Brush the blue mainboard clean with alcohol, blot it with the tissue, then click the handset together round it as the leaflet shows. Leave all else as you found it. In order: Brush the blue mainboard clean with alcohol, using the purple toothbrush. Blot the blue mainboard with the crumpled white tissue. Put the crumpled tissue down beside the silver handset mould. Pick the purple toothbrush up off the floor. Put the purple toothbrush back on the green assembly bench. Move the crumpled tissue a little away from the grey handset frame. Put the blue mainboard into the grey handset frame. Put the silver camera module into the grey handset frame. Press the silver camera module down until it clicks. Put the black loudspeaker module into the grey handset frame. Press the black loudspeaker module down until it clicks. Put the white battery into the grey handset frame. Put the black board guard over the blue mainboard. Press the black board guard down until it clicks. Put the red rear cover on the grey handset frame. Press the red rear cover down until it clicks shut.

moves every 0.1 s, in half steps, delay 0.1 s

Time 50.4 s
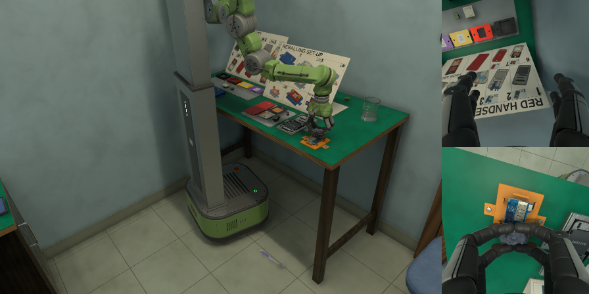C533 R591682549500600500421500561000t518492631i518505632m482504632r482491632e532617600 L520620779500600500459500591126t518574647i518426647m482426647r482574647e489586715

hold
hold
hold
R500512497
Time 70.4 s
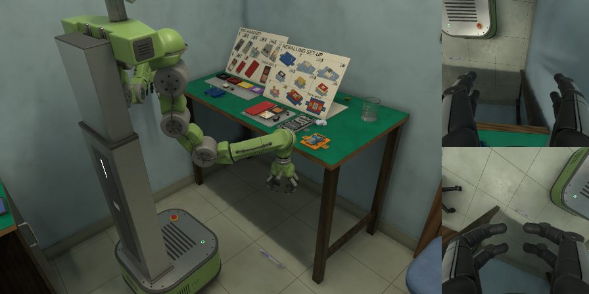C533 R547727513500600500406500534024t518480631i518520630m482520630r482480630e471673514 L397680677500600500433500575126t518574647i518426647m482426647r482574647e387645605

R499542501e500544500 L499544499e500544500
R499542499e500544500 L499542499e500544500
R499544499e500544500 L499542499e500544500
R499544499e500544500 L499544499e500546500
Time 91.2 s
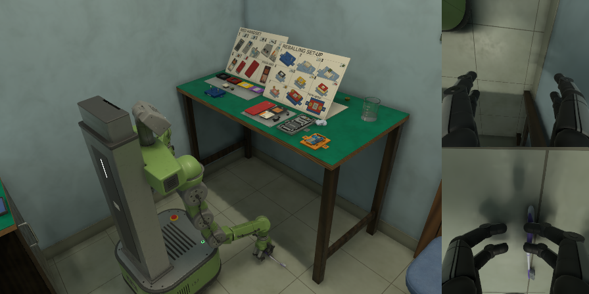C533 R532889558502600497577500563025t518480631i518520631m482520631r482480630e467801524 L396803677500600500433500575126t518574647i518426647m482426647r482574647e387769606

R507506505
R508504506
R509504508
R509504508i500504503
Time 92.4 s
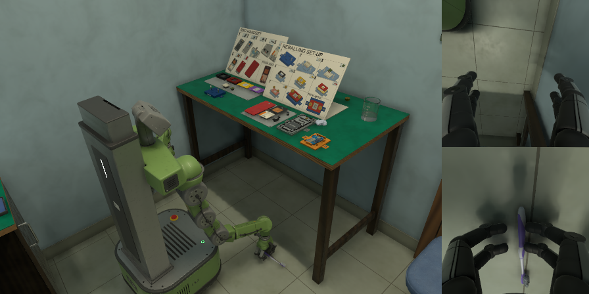C533 R535891560502600497577500563028t518480631i518523633m482521631r482480630e471800526 L396803677500600500433500575126t518574647i518426647m482426647r482574647e387769606

R500488500t500487502i500510500m500512502r500487502
R500482500t500486506i500510504m500514506r500486506
R503480503
R509478508
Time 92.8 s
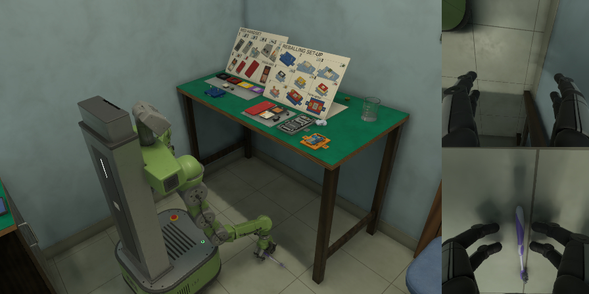C533 R535889560502600497577500563052t518466635i518534635m482533635r482467634e471801526 L396803677500600500433500575126t518574647i518426647m482426647r482574647e387769606

R513476512
R519476515
R522478518
R522486518
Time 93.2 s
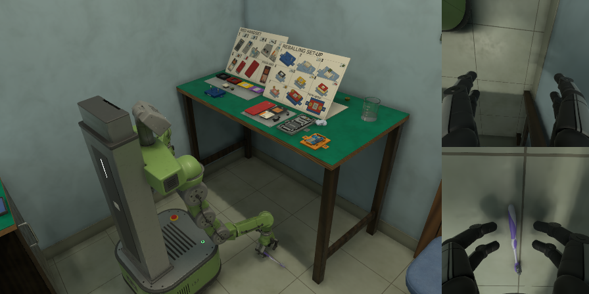C533 R538884563502600497577500563057t518464637i518537637m482537637r482464636e472800527 L396803677500600500433500575126t518574647i518426647m482426647r482574647e387769606

R522492518
R518496514
R515496511
hold
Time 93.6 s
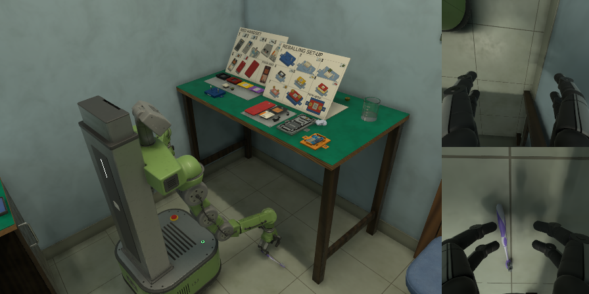C533 R542883566502600497577500563057t518464637i518537637m482537637r482464636e477798530 L396803677500600500433500575126t518574647i518426647m482426647r482574647e387769606

hold
hold
R500500500
Rt500498502i500503503m500503503r500497503
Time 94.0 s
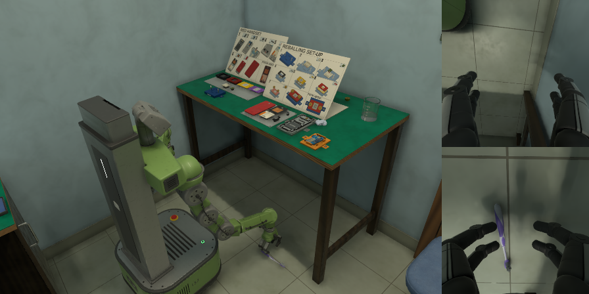C533 R543883567502600497577500563057t518464637i518537637m482537637r482464636e478797531 L396803677500600500433500575126t518574647i518426647m482426647r482574647e387769606

Rt500492510i500508510m500508510r500491510
R501500501500498500500t500489509i500511509m500511509r500489509
R503502503501496499500
R501502504r500497502
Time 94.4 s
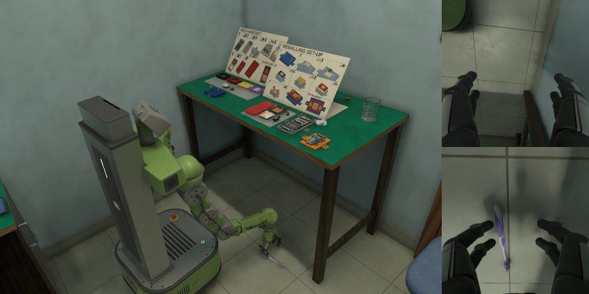C533 R543883567502600497577500564076t518454646i518546646m482546646r482454645e478797531 L396803677500600500433500575126t518574647i518426647m482426647r482574647e387769606

R500502503500496500500
R503502503
R503502503500498500500
hold
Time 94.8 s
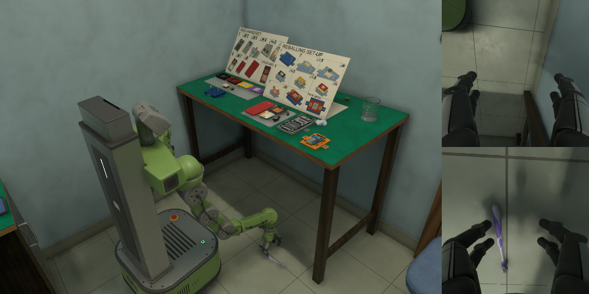C533 R543884568502600497575500566080t518452646i518548646m482548646r482452646e479797532 L396803677500600500433500575126t518574647i518426647m482426647r482574647e387769606

R501500501
hold
hold
hold
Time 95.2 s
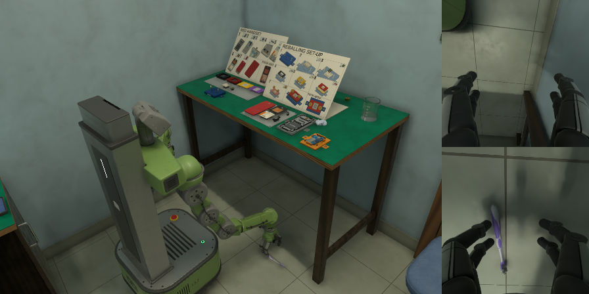C533 R543884568502600497575500566080t518452646i518548646m482548646r482452646e479797532 L396803677500600500433500575126t518574647i518426647m482426647r482574647e387769606

R500504500500498500500
R501512501
R501516501
R501514501e504504502
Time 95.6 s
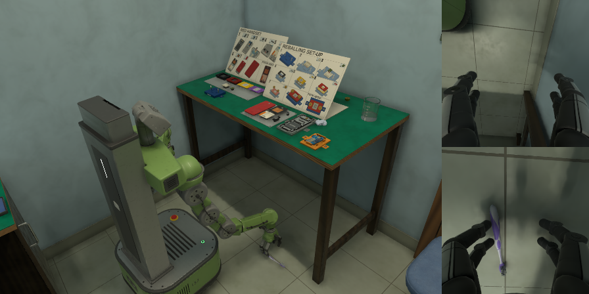C533 R544886568502600497575500567080t518452646i518548646m482548646r482452646e480797532 L396803677500600500433500575126t518574647i518426647m482426647r482574647e387769606

R501508501
R501504501
R504500504
R504498504
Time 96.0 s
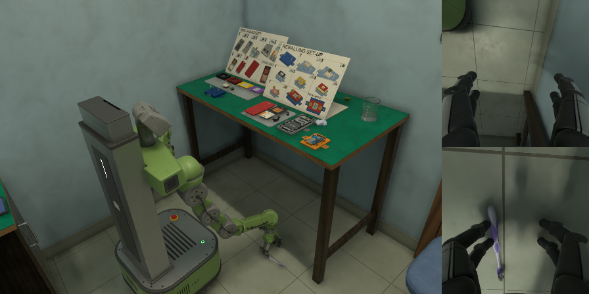C533 R544887568502600497575500567082t518451646i518548646m482548646r482452646e481797533 L396803677500600500433500575126t518574647i518426647m482426647r482574647e387768606

R505498506
R508498506t500502501
R508498506t500503501
R508498506
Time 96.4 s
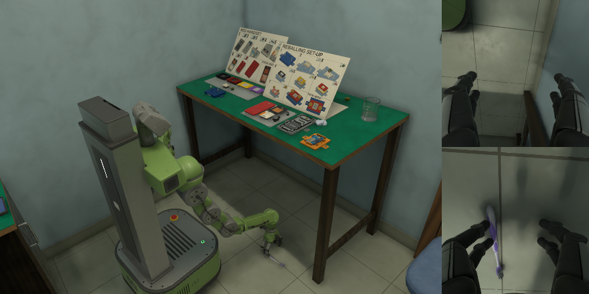C533 R545887570502600497575501567082t518450646i518548646m482548646r482451646e482796534 L396803677500600500433500575126t518574647i518426647m482426647r482574647e387769606

R507498507
R508498509t500504500r500502500
R508500506r500501500
R507500505
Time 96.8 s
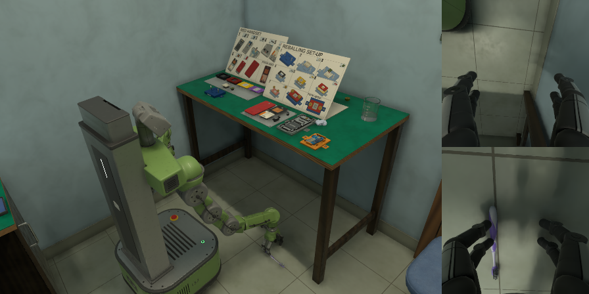C533 R547887571502600497575501566080t518452647i518548646m482548646r482451646e484795535 L396803677500600500433500575126t518574647i518426647m482426647r482574647e387769606

R507502505
R507502505
Rr500503501
Rr500505501
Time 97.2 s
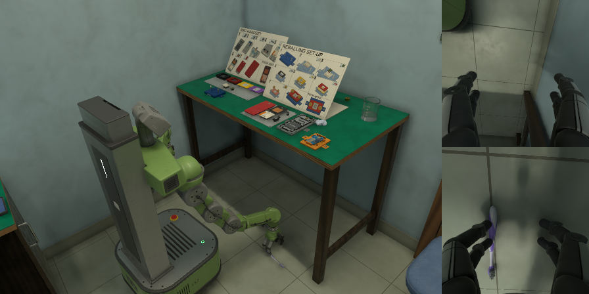C533 R548887572502600497575501566080t518452647i518548646m482548646r482449646e487794537 L396803677500600500433500575126t518574647i518426647m482426647r482574647e387769606

hold
Rt501501500r500506501
hold
R500496500
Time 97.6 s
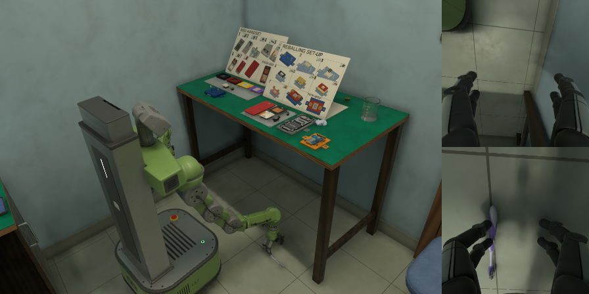C533 R548887572502600497575501566080t519453647i518548646m482548646r482449647e487793537 L396803677500600500433500575126t518574647i518426647m482426647r482574647e387769606

R500492500r500507500
R499488499r500506500
R499488499t499499500r500500499
R500490500r500497500
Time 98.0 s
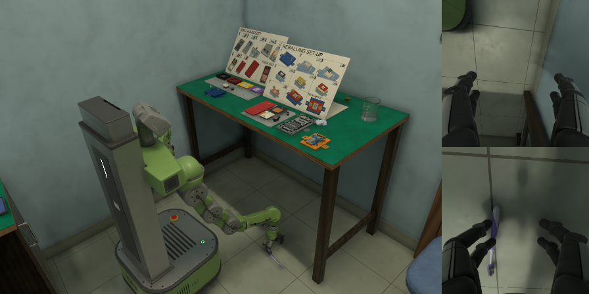C533 R548885572502600497575500566079t519453647i518548646m482548646r482455647e486794536 L396803677500600500433500575126t518574647i518426647m482426647r482574647e387769606

hold
hold
hold
R493500495500504500500t500501500i500498500m500498500r500501500
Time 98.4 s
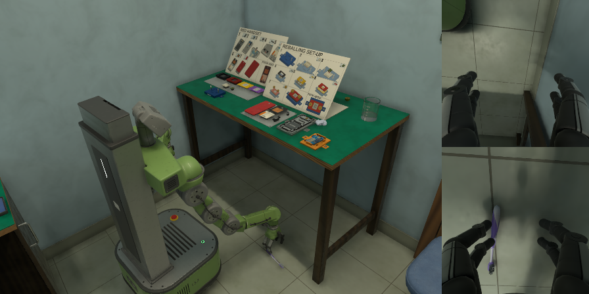C533 R548884572502600497575500567080t518452647i518548646m482548646r482453647e485794536 L396803677500600500433500575126t518574647i518426647m482426647r482574647e387769606

R486500491500506500500t500507496i500492496m500492496r500507495
R477500483500510500500t500511490i500487489m500487489r500512488
R470498476500514500500t500511488i500493493m500492493r500510489
R462500469500516500500t500505493i500496493m500495493r500504493
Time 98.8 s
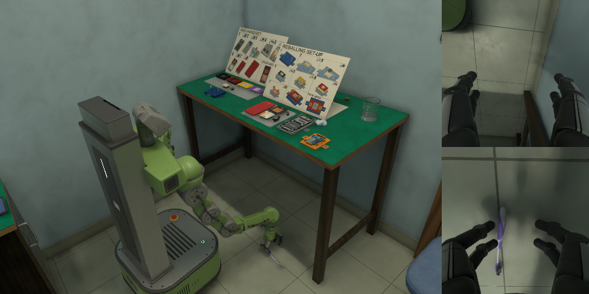C533 R545884570502600497578500562061t518461640i518538640m482538640r482463640e482796534 L396803677500600500433500575126t518574647i518426647m482426647r482574647e387769606

R459500469500518500500t500502497i500497495m500497495r500502496
R461502471500518500500
R465500472500516500500
R473500479500512500500t500501498i500500499m500500499
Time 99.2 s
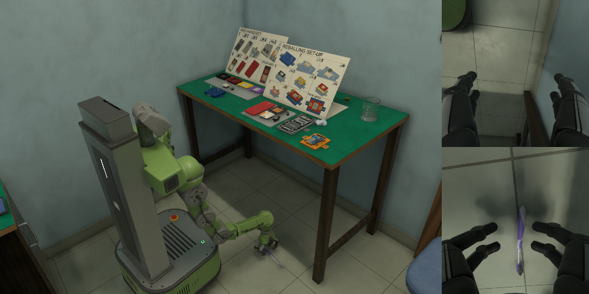C533 R537884563502600497585500552053t518465635i518534634m482534634r482466634e473800528 L396803677500600500433500575126t518574647i518426647m482426647r482574647e387769606

R482500486500508500500t500501502i500497499m500497499r500503499
Rt500499502i500501500m500501500r500499500
R497500497t500501500i500499500m500499500r500501500
Rt500501497i500501500m500502500r500499500
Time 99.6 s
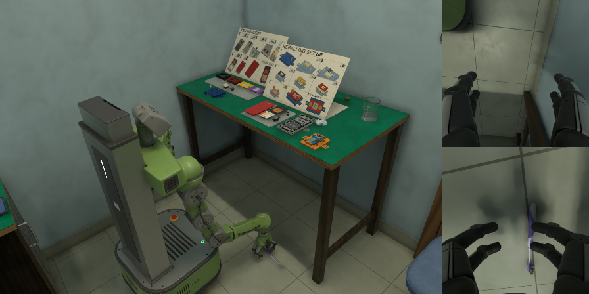C533 R533884561502600497588500548052t518465636i518533633m482532633r482467633e468802525 L396803677500600500433500575126t518574647i518426647m482426647r482574647e387769606

Ri500501500m500501500r500499500
Rt500498501i500504504m500504504r500496504
Rt500494508i500509511m500509511r500491511
R499500499t500486513i500513513m500513513r500486513
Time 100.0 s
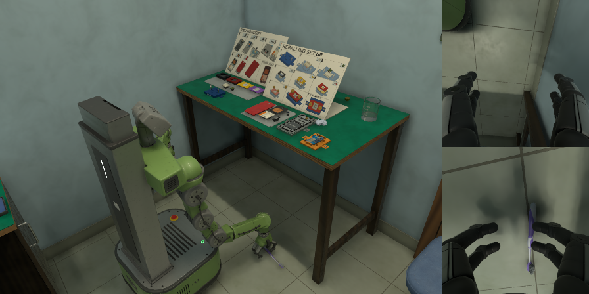C533 R533885561502600497588500548055t518465635i518536635m482536635r482464635e468802525 L396803677500600500433500575126t518574647i518426647m482426647r482574647e387769606

R495500497i500510509m500510509
R493500495
R493498495r500499501
R493498495
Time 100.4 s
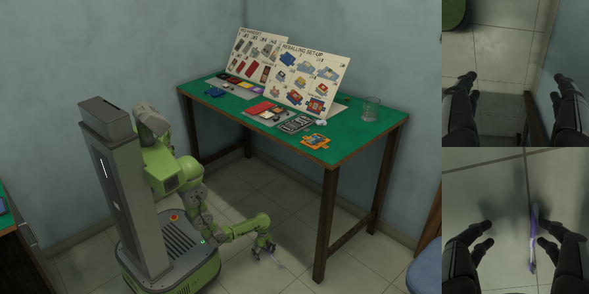C533 R532885560502600497588500548080t518452647i518548646m482548646r482452647e467802524 L396803677500600500433500575126t518574647i518426647m482426647r482574647e387769606

R492500497
R492500497
R495500497
hold
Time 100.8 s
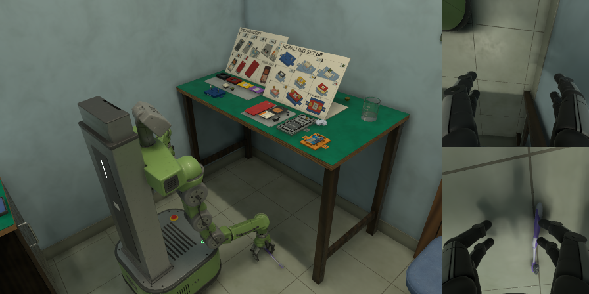C533 R531885559502600497588500548080t518452647i518548646m482548646r482452647e466802524 L396803677500600500433500575126t518574647i518426647m482426647r482574647e387769606

R499500499
hold
hold
hold
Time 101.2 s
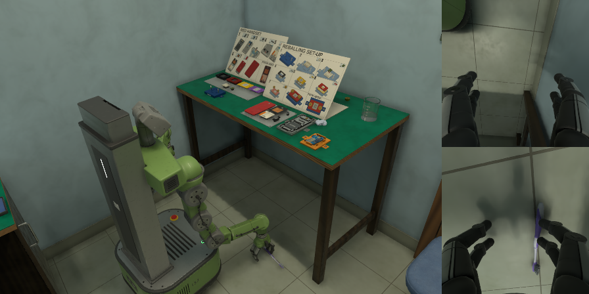C533 R530885559502600497588500548080t518452647i518548646m482548646r482452647e465803523 L396803677500600500433500575126t518574647i518426647m482426647r482574647e387769606

R501504501500498500500
R501508501
R500508500
R500506500
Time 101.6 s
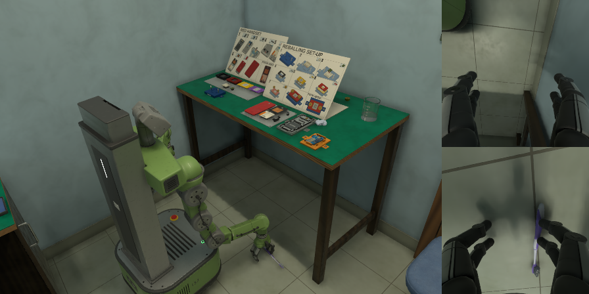C533 R531886559501600497587500549080t518452647i518548646m482548646r482452647e466802524 L396803677500600500433500575126t518574647i518426647m482426647r482574647e387769606

R500504500
R503504500i500501500
R504502502
R504502502
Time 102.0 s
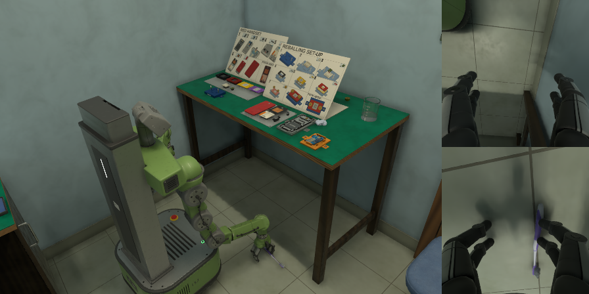C533 R531886559502600497587500549080t518452647i518548646m482548646r482452647e466802524 L396803677500600500433500575126t518574647i518426647m482426647r482574647e387769606

R504502502
R504500502
R505500503
R505500503i500501501
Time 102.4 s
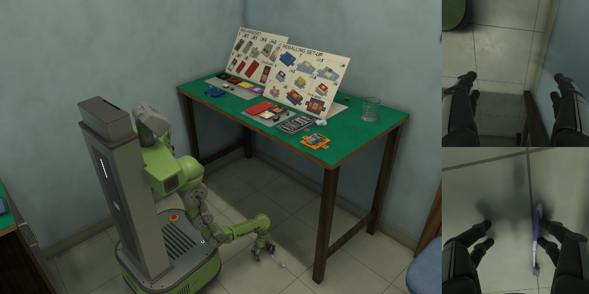C533 R532887560502600497587500549080t518452647i518548646m482548646r482452647e467802524 L396803677500600500433500575126t518574647i518426647m482426647r482574647e387769606

R507500505
R505500503i500500501
R504502502i500499500
R504502502
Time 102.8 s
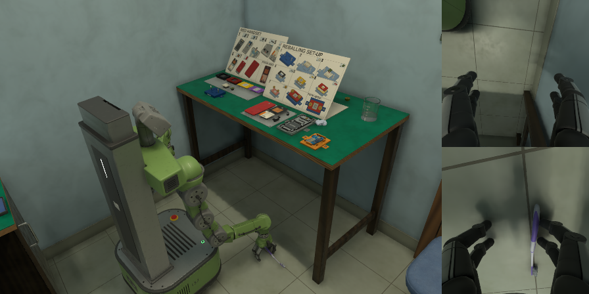C533 R533887561502600497587500549081t518452647i518549647m482548646r482452647e469802525 L396803677500600500433500575126t518574647i518426647m482426647r482574647e387769606

R504502502
hold
R501500501
hold
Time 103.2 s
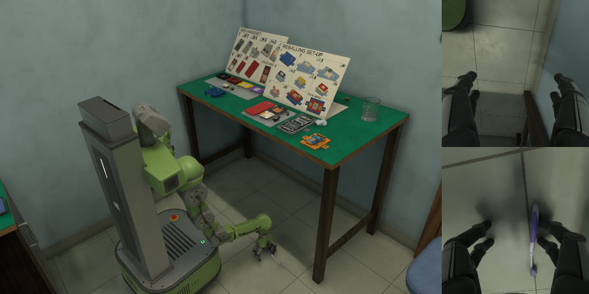C533 R534888561502600497587500549080t518452647i518548647m482548646r482452647e470801526 L396803677500600500433500575126t518574647i518426647m482426647r482574647e387769606

hold
hold
R499492501499500499500
R497484503496500498500
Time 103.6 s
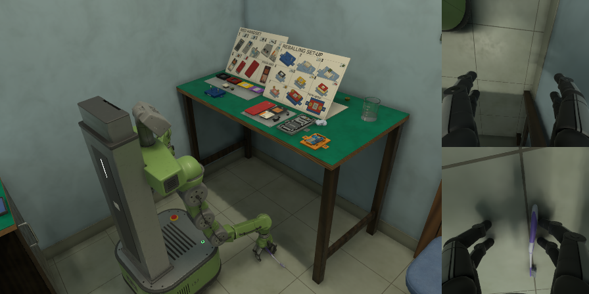C533 R534888561502600497587500549080t518452647i518548647m482548646r482452647e470801526 L396803677500600500433500575126t518574647i518426647m482426647r482574647e387769606

R492484500496500498500
R489490497497500497500
R486496494
R491498492
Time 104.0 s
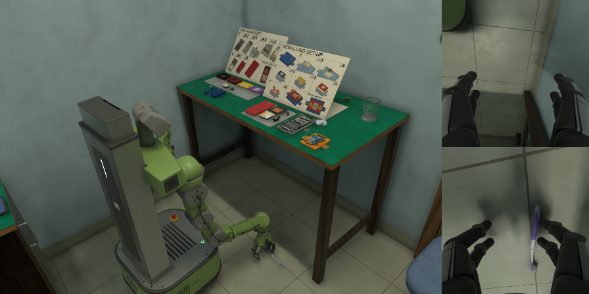C533 R532885561503600494587500548080t518452647i518548647m482548646r482452647e468802525 L396803677500600500433500575126t518574647i518426647m482426647r482574647e387769606

R493502495
R499504499
R500504500
R500504500
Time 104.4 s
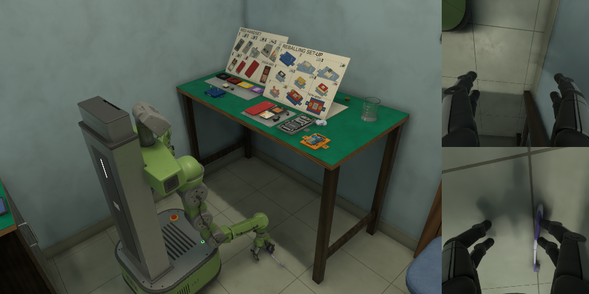C533 R531885560503600494587500548080t518452647i518548647m482548646r482452647e466802524 L396803677500600500433500575126t518574647i518426647m482426647r482574647e387769606

R501504501
R504502502
R504502502
R504502502
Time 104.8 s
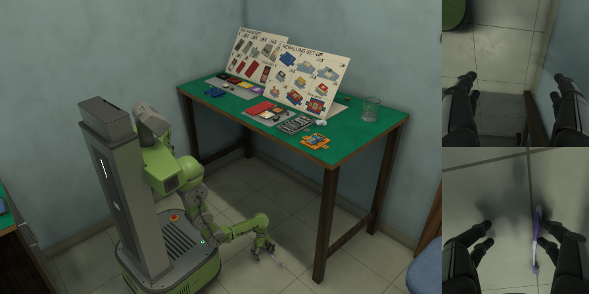C533 R532886560503600494587500548080t518452647i518548647m482548646r482452647e467802525 L396803677500600500433500575126t518574647i518426647m482426647r482574647e387769606

R505502503
R505502503
R504502502
R501502501
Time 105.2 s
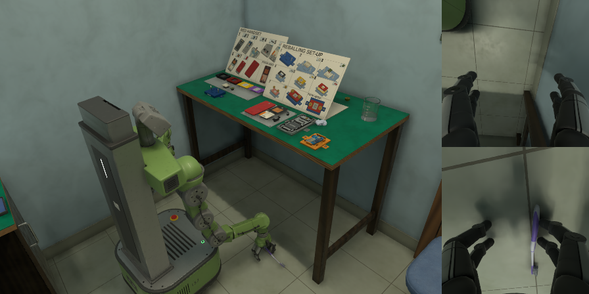C533 R533887561503600494588500548080t518452647i518548647m482548646r482452647e468802526 L396803677500600500433500575126t518574647i518426647m482426647r482574647e387769606

R501502501
R501502501
hold
R501500501
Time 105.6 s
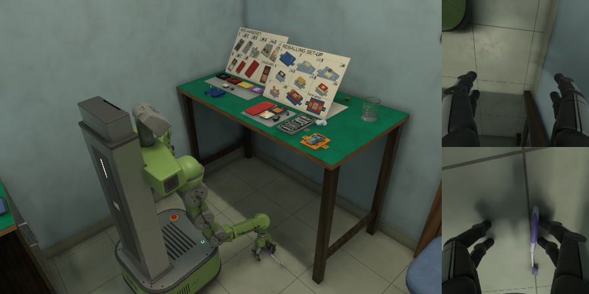C533 R533888561503600494587500548080t518452647i518548647m482548646r482452647e469802526 L396803677500600500433500575126t518574647i518426647m482426647r482574647e387769606

hold
hold
R499490499
R497482497
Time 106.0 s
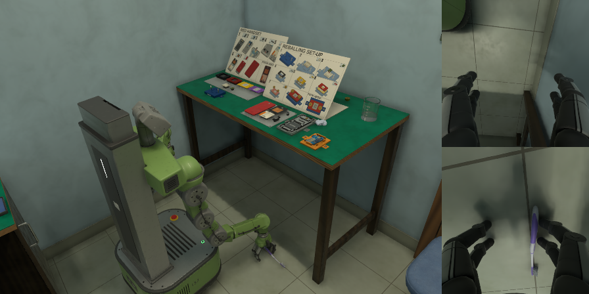C533 R533888561503600494587500548080t518452647i518548647m482548646r482452647e469802526 L396803677500600500433500575126t518574647i518426647m482426647r482574647e387769606

R492484494
R485492492
R484496491
R484498491
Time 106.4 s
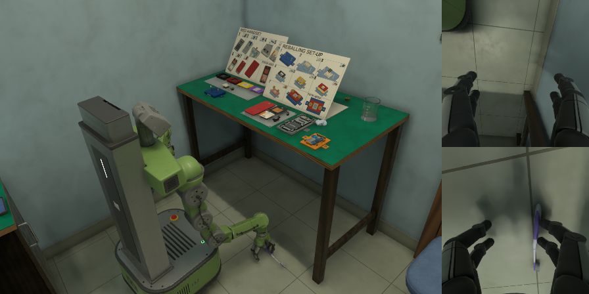C533 R531885560503600494587500548080t518452647i518548647m482548646r482452647e466802524 L396803677500600500433500575126t518574647i518426647m482426647r482574647e387769606

R489500494
R496504498
R501504501
R504504502
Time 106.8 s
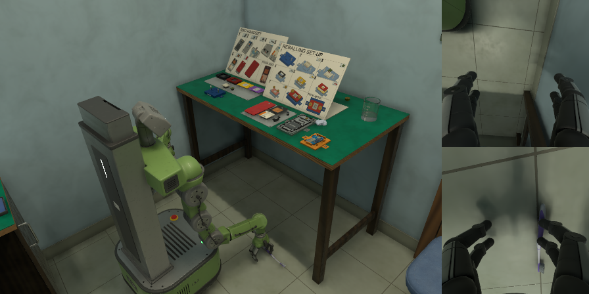C533 R529885559503600494587500548080t518452647i518548647m482548646r482452647e464803523 L396803677500600500433500575126t518574647i518426647m482426647r482574647e387769606

R504504502
R504506502
R504504502
R505502503
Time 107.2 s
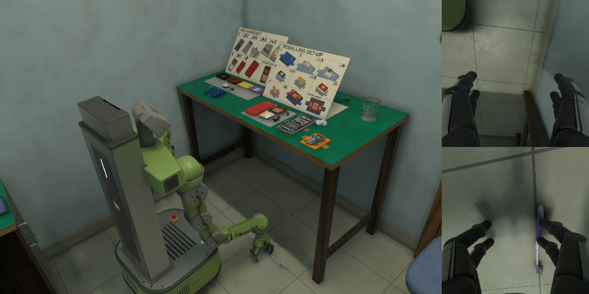C533 R530886559504600494587500549081t518452647i518548647m482548646r482452647e465802524 L396803677500600500433500575126t518574647i518426647m482426647r482574647e387769606

R507500505
R507500505
R505500503
R505500503
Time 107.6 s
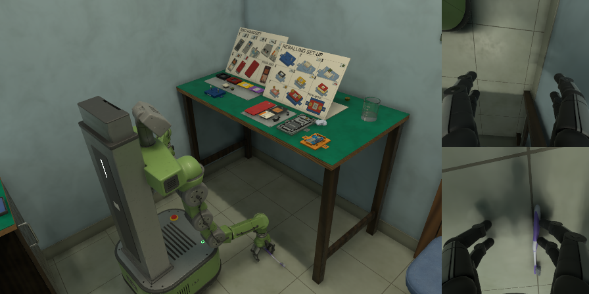C533 R532887560503600494587500548080t518452647i518548647m482548646r482452647e467802525 L396803677500600500433500575126t518574647i518426647m482426647r482574647e387769606

R507500502
R508500503
R505500503
R505500503
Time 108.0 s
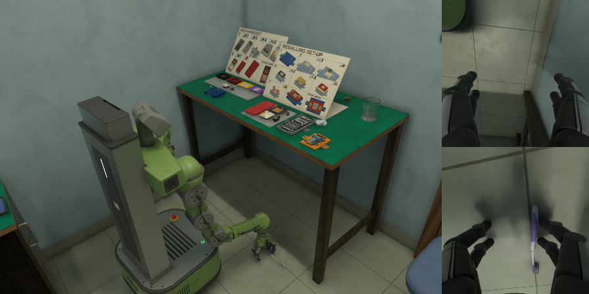C533 R533887561503600494587500548080t518452647i518548647m482548646r482452647e468802526 L396803677500600500433500575126t518574647i518426647m482426647r482574647e387769606

R504502502
R504500502
hold
hold
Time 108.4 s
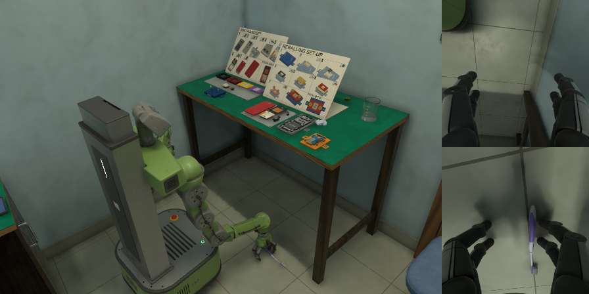C533 R534887561503600494587500548080t518452647i518548647m482548646r482452647e469801526 L396803677500600500433500575126t518574647i518426647m482426647r482574647e387769606

hold
R500498500t500505499i500495499m500494498r500505499
R500494500t500510492i500489491m500489490r500511491
R501492501t500511490i500488489m500487487r500512489
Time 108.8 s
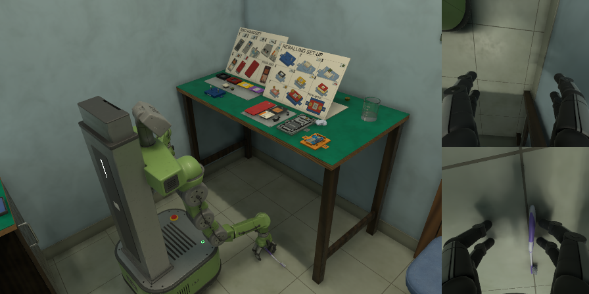C533 R534887561503600494587500548076t518455646i518546646m482545645r482454646e469801526 L396803677500600500433500575126t518574647i518426647m482426647r482574647e387769606

R503490500t500510488i500488486m500488487r500512486
R507490502501500501500t500510490i500489491m500489492r500511491
R510490502i500490494m500490496r500511494
R514490504501500501500t500505497i500490498m500491499r500510498
